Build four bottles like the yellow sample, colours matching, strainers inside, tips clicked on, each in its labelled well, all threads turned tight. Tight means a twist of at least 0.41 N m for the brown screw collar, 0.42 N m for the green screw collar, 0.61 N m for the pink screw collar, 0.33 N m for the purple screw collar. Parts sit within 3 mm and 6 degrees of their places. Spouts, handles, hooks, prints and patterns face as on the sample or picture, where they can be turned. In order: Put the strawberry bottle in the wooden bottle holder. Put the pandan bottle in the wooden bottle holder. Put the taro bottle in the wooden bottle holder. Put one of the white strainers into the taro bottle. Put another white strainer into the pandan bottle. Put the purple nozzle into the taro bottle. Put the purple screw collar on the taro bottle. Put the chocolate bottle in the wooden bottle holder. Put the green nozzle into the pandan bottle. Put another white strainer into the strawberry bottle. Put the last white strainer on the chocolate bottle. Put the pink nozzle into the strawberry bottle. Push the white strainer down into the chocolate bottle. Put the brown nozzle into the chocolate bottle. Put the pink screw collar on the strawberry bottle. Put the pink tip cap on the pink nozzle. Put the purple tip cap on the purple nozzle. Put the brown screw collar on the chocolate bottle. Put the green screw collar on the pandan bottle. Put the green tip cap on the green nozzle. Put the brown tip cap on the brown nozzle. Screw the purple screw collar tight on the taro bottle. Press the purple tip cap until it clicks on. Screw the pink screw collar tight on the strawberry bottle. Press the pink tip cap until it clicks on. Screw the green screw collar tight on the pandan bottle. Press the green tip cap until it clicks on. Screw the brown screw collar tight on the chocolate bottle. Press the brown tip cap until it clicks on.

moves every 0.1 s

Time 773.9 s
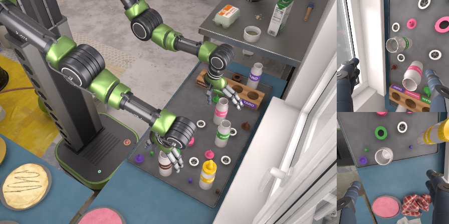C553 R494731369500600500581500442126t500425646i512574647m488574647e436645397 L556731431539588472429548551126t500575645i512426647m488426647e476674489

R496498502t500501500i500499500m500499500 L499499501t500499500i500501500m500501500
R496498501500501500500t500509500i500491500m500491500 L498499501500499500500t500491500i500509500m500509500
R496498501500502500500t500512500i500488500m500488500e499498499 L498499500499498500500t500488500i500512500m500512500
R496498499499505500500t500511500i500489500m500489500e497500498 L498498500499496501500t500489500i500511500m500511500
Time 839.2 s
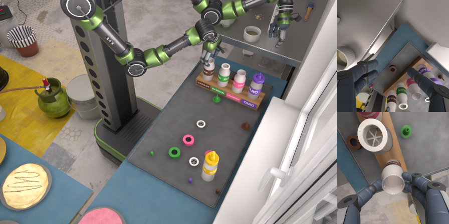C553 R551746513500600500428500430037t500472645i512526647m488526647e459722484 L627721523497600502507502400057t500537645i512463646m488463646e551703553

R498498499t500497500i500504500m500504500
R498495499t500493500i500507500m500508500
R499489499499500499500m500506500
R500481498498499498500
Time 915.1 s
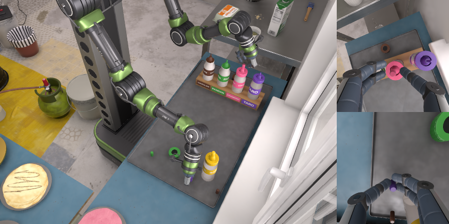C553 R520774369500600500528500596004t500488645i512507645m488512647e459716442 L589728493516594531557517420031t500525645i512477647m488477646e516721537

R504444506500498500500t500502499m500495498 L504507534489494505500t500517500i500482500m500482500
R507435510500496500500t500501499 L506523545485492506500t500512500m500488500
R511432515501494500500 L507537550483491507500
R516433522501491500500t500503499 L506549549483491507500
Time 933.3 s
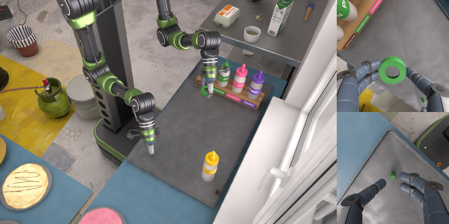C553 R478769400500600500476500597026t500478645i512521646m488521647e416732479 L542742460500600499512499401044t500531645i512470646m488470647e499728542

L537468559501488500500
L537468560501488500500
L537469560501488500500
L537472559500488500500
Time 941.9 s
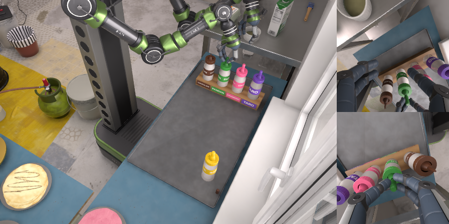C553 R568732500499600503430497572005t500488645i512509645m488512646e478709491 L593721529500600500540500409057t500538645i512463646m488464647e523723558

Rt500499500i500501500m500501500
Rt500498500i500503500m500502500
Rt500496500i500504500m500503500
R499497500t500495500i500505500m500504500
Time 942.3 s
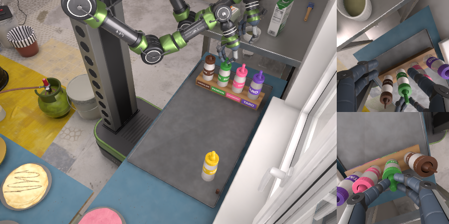C553 R567733500499600503430497572009t500486645i512511645m488514647e478710491 L593721529500600500540500409057t500538645i512463646m488464647e523723558

R499494500t500493500i500507501m500506500
R499487500i500507501
R499481500499500500500i500506501
R499475500498500499500i500504501
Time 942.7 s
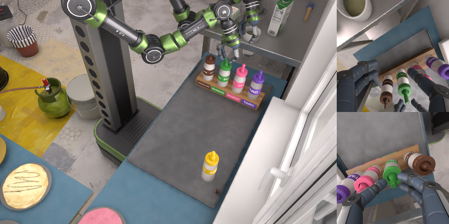C553 R568730500499600503430497572022t500480645i512518646m488520647e479709492 L593721529500600500540500409057t500538645i512463646m488464647e523723558

R498474500
R498477500498500500500
R498482500498500500500
R499488500
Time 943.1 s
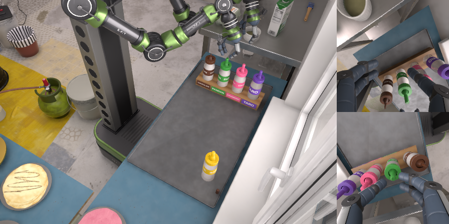C553 R568723500500600501430499572024t500479645i512520646m488520647e481707493 L593721529500600500540500409057t500538645i512463646m488464647e523723558

hold
hold
hold
hold
L502495497
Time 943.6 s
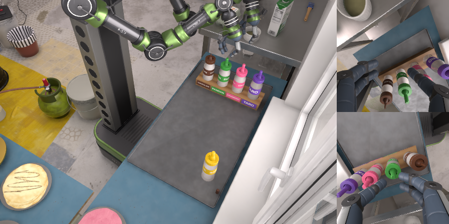C553 R568721501500600500430500572024t500479645i512520646m488520647e481706493 L593721529500600500540500409057t500538645i512463646m488464647e523723558

L507491493
L517481486
L526474480
L533467475
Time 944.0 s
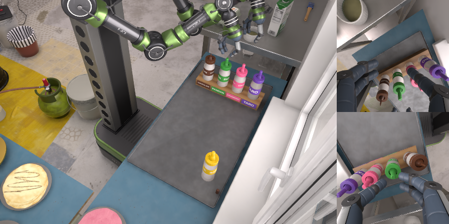C553 R568721501500600500430500572024t500479645i512520646m488520647e482706493 L599716525500600500540500409057t500538645i512463646m488464647e529720555

L535466474
L528471478
L519478484
L510487491
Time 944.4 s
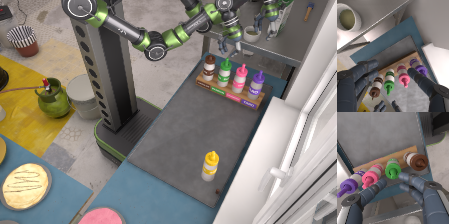C553 R568721500500600500430500572024t500479645i512520646m488520647e481706493 L609707518500600500540500409057t500538645i512463646m488464647e541711550

hold
hold
hold
hold
B500497500
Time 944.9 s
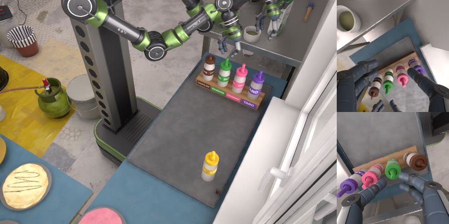C553 R568721501500600500430500572024t500479645i512520646m488520647e481706493 L610706517500600500540500409057t500538645i512463646m488464647e542710550

B501488500
B503475500
B504461501
B505450501
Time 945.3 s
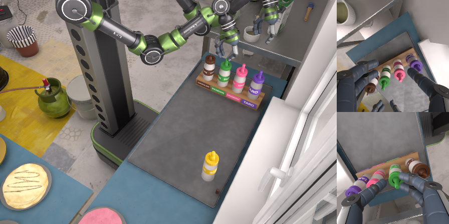C553 R562722491499600500430500571024t500479645i512520646m488520647e477706485 L604707508500600500541500409057t500538645i512463646m488464647e537710542

B506441500
B507436500
B507434500
R500499502 B506436500
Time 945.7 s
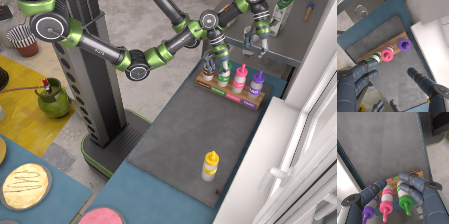C553 R548721467500600500430500572024t500479645i512520646m488520647e464706463 L590706484500600500541500409057t500538645i512463646m488464647e525710520

B506440500
B505447500
B505456500
B503468500
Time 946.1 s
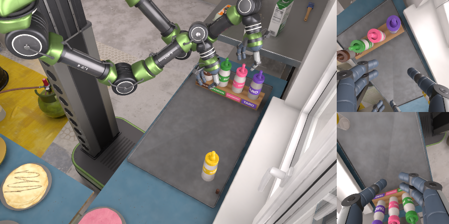C553 R538721449500600500430500572024t500479645i512520646m488520647e453706444 L580706466500600500541500409057t500538645i512463646m488464647e513710500

B502481500
hold
hold
hold
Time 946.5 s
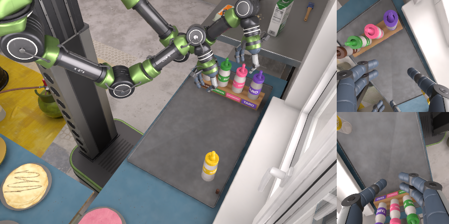C553 R537721447500600500430500572024t500479645i512520646m488520647e450706439 L579706464500600500541500409057t500538645i512463646m488464647e511710496

hold
hold
hold
R498500499 L498499499
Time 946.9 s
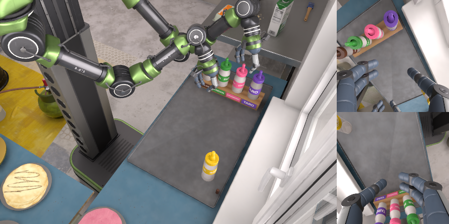C553 R536721446500600500430500572024t500479645i512520646m488520647e451706439 L578706463500600500541500409057t500538645i512463646m488464647e511710496

R499503501e502503500 L499503501e501504501
R499509502e501508500 L499510502e501509501
R499516501e501516500 L499517501e501517500
R498523500e501522500 L498523500e500523500
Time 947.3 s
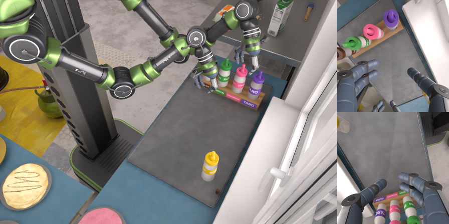C553 R537725447500600500430500571024t500479645i512520646m488520647e450708439 L579710464500600500541500409057t500538645i512463646m488464647e511712496

R498529499e500527499 L498528499e499527500
R498532499e499528499 L498531499e498529500
R499530499e500527499 L499530500e499528500
R499528500e501527500 L499528500e500527500
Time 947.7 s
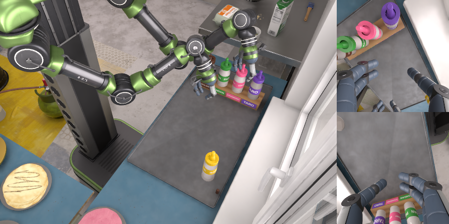C553 R537734447500600500430500572024t500479645i512520646m488520647e450717439 L579719464500600500541500409057t500538645i512463646m488464647e510721496

R499527500e501527500 L499526500e501527500
R499527500e501527500 L498527500e501527500
R498528500e501527500 L498527500e500528500
R498526500e501527500 L498526500e501527500
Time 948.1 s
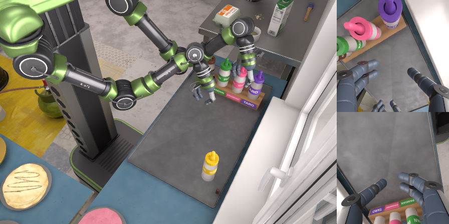C553 R537744447500600500430500572024t500479645i512520646m488520647e450726439 L579729464500600500541500409057t500538645i512463646m488464647e510730496

R498527500e501527500 L499526500e501527500
R499525500e502526500 L499525500e502526500
R499526500e502526500 L499526500e501527500
R499526499e502527500 L498526499e501527500
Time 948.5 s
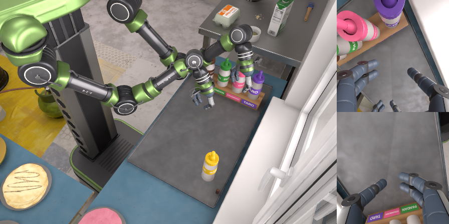C553 R537752447500600500430500572024t500479645i512520646m488520647e450735439 L579737464500600500541500409057t500538645i512463646m488464647e510739496

R498528499e501528500 L498528499e500528500
R498528499e501528500 L498528499e500528500
R498527500e501527500 L499527500e501528500
R499526500e501527500 L499526500e501527500
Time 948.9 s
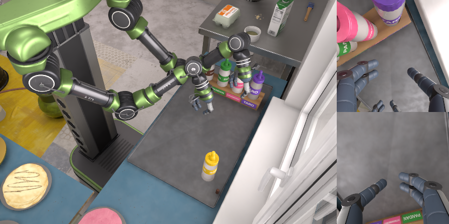C553 R536762447500600500430500572024t500479645i512520646m488520647e450744439 L579747464500600500541500409057t500538645i512463646m488464647e510748496

R499526500e501527500 L499526500e501527500
R499525500e502526500 L499525500e502526500
R499521500e503525500 L498520500e504525499
R499514500e503518500 L498514500e504518499
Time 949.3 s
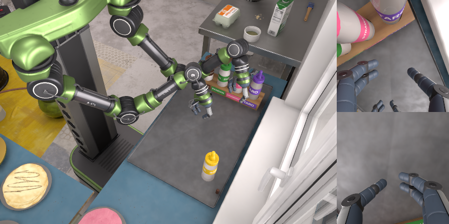C553 R537769447500600500430500572024t500479645i512520646m488520647e450753439 L579754464500600500541500409057t500538645i512463646m488464647e510757496

hold
hold
hold
hold
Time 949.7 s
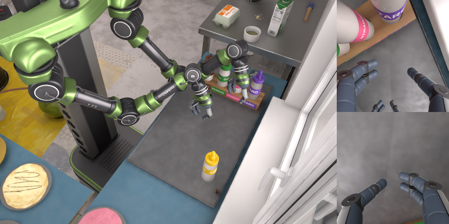C553 R537771447500600500430500572024t500479645i512520646m488520647e451756440 L578756464500600500541500409057t500538645i512463646m488464647e511760496

hold
R499501499e499497499 Le498497501
Re497493499 L499500500e495494501
Re495489498 L499500500e492491502
R498500500e494486498 Le490488503
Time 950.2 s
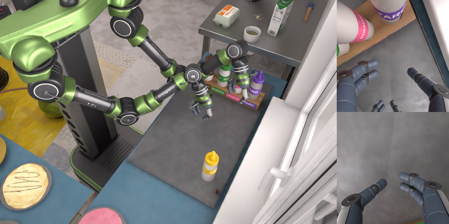C553 R537771447500600500430500572024t500479645i512520646m488520647e450754439 L579756464500600500541500409057t500538645i512463646m488464647e510758496

Re493484498 Le488486503
Re493482498 Le488485503
Re493481498 Le487484503
Re493481498 Le488484503
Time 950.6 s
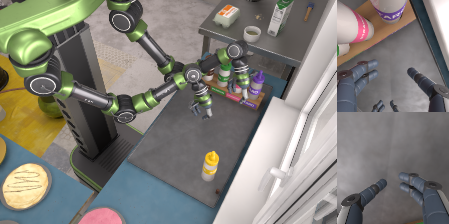C553 R537771447500600500430500571024t500479645i512520646m488520647e447749439 L579756464500600500541500409057t500538645i512463646m488464647e506754497

Re494482498 Le489485503
R499499500e496485498 L499498499e492487502
Re497489499 Le494490501
hold
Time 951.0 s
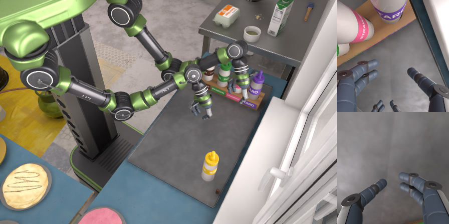C553 R537771447500600500430500572024t500479645i512520646m488520647e446744438 L579756464500600500541500409057t500538645i512463646m488464647e503749498

hold
L498499500
hold
hold
R500498500501501499500t500498500i500501500m500501500 L499493500
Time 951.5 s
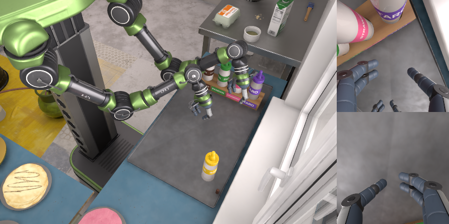C553 R537771447500600500430500572024t500479645i512520646m488520647e445743438 L579756464500600500541500409057t500538645i512463646m488464647e502749498

R501498500502503499500 L499486501
R505498500505506498500 L501472502500499500500
R508498501508510497500i500501500 L504459505
R512497501511513495500 L511447511500497500500
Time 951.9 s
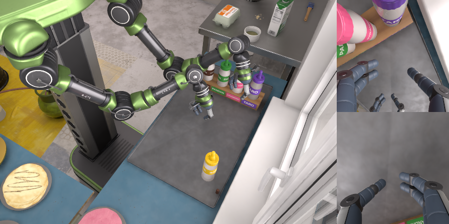C553 R538771447502600504434498575027t500477645i512521646m488521647e446743437 L579749464500600500541500409057t500538645i512463646m488464647e506747498

R515496501514516494500 L516440517500496500500
R517494500515518493500 L523440526500493500500
R518493499516520493500 L528444533500492500500
R518492499516521494500 L534453542500490500500
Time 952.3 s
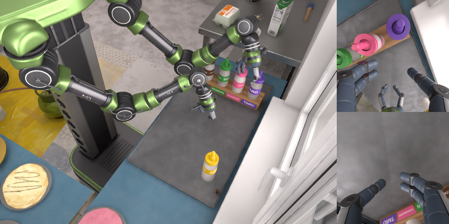C553 R545769448512597521451488586027t500477645i512521646m488521647e449741435 L587729473500600500548500412057t500538645i512463646m488464647e518737499

R519492498515521494500 L536461549500489500500
R519491496515521494500 L537471555500488500500
R519490495515520494500 L536479559500487499500
R519489493515521494500 L533488563501487499500
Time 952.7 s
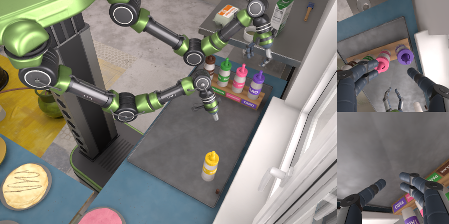C553 R552767447524591532471475592027t500477645i512521646m488521647e451739433 L600720491500600499559500419057t500538645i512463646m488464647e528726507

R519489492515521495500 L530495565501487499500
R518489491515521495500 L525501562501488500500
R518489489514521496500 L520503556500489499500
R518488488514522496500 L513504543500491499500
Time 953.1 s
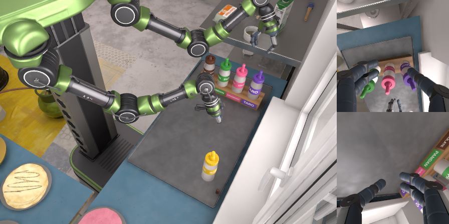C553 R558763444537584539491461592027t500477645i512521646m488521647e454737430 L608721510500600500569500428057t500538645i512463646m488464647e531721517

R519487487514522496500 L508503530500494499500
R518487485514522496500 L503501516
R517487483514522496500
R516488482514522497500
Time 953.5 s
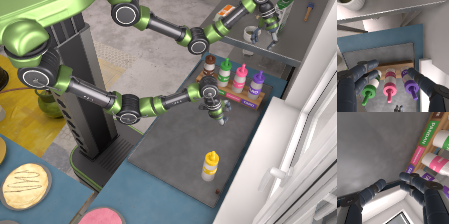C553 R565759440551576541511447584027t500477645i512521646m488521647e456735427 L610721516500600500572500431057t500538645i512463646m488464647e531721521

R516487481514522497500
R516488480513522497500
R514488480512521498500
R510491485509516498500
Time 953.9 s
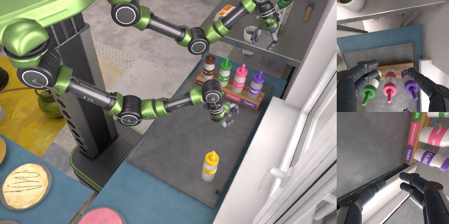C553 R571756433562568538529435571027t500477645i512521646m488521647e458733424 L610721516500600500572500431057t500538645i512463646m488464647e531721521

hold
hold
hold
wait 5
R499499501
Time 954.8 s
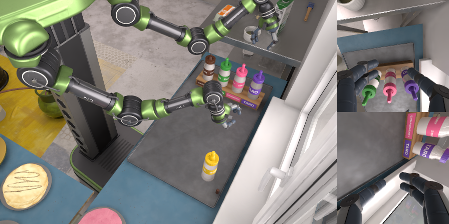C553 R572755432565567536532433567027t500477645i512521646m488521647e458733423 L610721516500600500572500431057t500538645i512463646m488464647e531721521

hold
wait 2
R498499500
hold
R500497496502504500500
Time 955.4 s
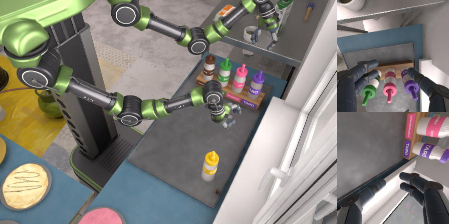C553 R572755432565567536532433567027t500477645i512521646m488521647e458733423 L610721516500600500572500431057t500538645i512463646m488464647e531721521

R505494488506510499500
R509491481510517499500
R511490476512521499500
R510489474513523499500
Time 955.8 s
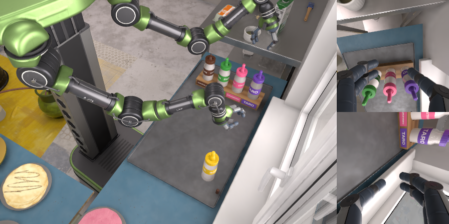C553 R575752427572563531542426553027t500477645i512521646m488521647e460731421 L610721516500600500572500431057t500538645i512463646m488464647e531721521

R509490473513523499500
R508490472513523500500
R508490472513523500500
R507491471513523500500
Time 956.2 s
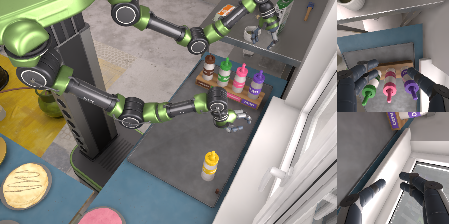C553 R578750419578559521551421533027t500477645i512521646m488521647e461729418 L610721516500600500572500431057t500538645i512463646m488464647e531721521

R505492471512523500500
R504492470512523501500
R503492470512523501500
R501493470513523501500
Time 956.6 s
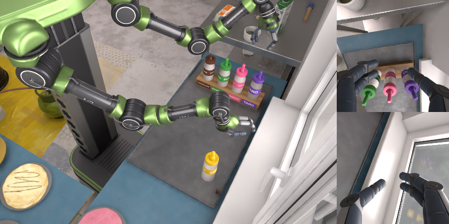C553 R580747408581558507557418504027t500477645i512521646m488521647e463727414 L610721516500600500572500431057t500538645i512463646m488464647e531721521

R500494469512523501500
R499494469512523502500
R498495470512523502500
R496495470513523502500
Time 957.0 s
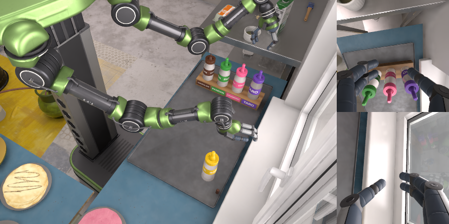C553 R580745397580559494557421478027t500477645i512521646m488521647e464725410 L610721516500600500572500431057t500538645i512463646m488464647e531721521

R495497471513523503500
R494497471512523503500
R493497471512523503500
R492497472512522503500
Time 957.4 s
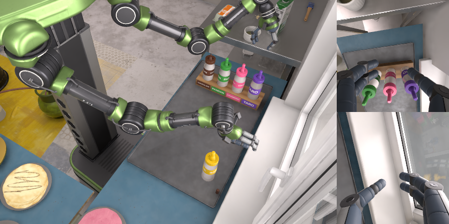C553 R579745388575563482550427454027t500477645i512521646m488521647e464723407 L610721516500600500572500431057t500538645i512463646m488464647e531721521

R490497473512522504500
R489498474513522504500
R488498475513523504500
R488498475512523505500
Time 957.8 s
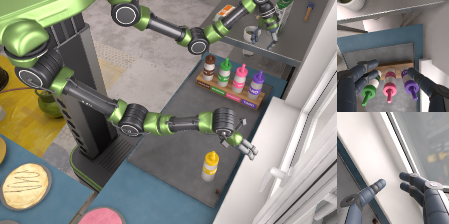C553 R576745380568569475541436435027t500477645i512521646m488521647e465721403 L610721516500600500572500431057t500538645i512463646m488464647e531721521

R487498476512523505500
R486499477512522505500
R485500478513522505500
R484499479513522506500
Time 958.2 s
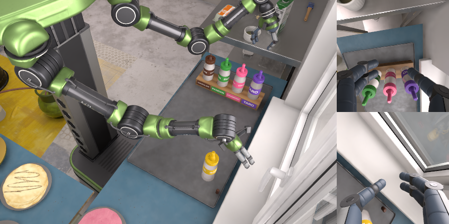C553 R571745372555577469523450417027t500477645i512521646m488521647e465719399 L610721516500600500572500431057t500538645i512463646m488464647e531721521

R484499481513522506500
R483499482513522506500
R482501484513522506500
R482503484513522507500
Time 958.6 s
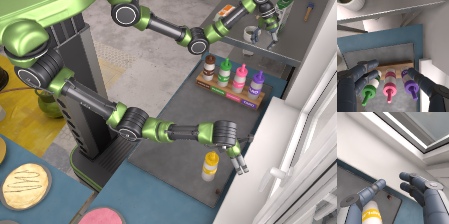C553 R566745366542585469504464407027t500477645i512521646m488521647e465717395 L610721516500600500572500431057t500538645i512463646m488464647e531721521

R482506485513521507500
R482509487513521507500
R481513488513521507500
R481516489514521508500
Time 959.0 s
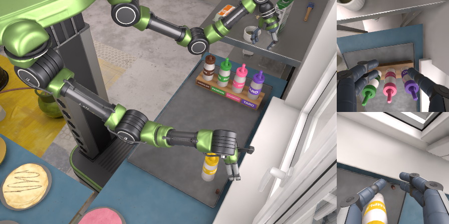C553 R560749362527592473484477404027t500477645i512521646m488521647e465716392 L610721516500600500572500431057t500538645i512463646m488464647e531721521

R481518490514521508500
R481519491514521508500
R481521493514521508500
R481523494514520508500
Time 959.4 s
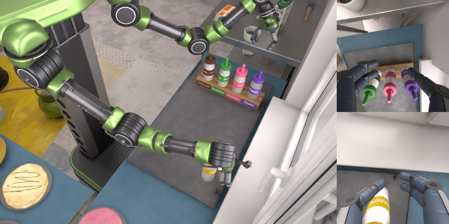C553 R555755360515597482466488407027t500477645i512521646m488521647e463716388 L610721516500600500572500431057t500538645i512463646m488464647e531721521

R481526495514520508500
R483526496513518508500
R485526497511516507500
R489522497508512505500
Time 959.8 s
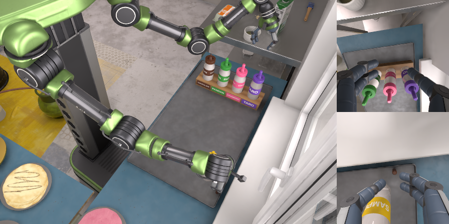C553 R549764358503600496446498416027t500477645i512521646m488521647e461716385 L610721516500600500572500431057t500538645i512463646m488464647e531721521

R492517499506508503500
R494511499
R496505500502502501500
hold
